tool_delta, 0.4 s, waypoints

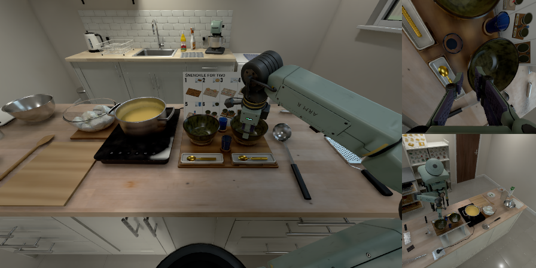R 170 341 423, 13 95 28, 38 -31 87, 24. Base. Head 0 40. Camera 457, 0 64 77, 100 0 0

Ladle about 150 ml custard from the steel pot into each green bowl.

R473501486504504473500
